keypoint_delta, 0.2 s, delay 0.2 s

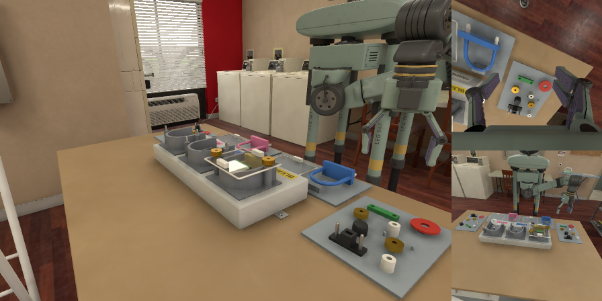R 343 196 488, 0 100 1, 84 1 -55, 99. Base. Camera 309, -1 34 94, 100 3 0

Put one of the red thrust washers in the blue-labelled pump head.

R509523420531500456470498539
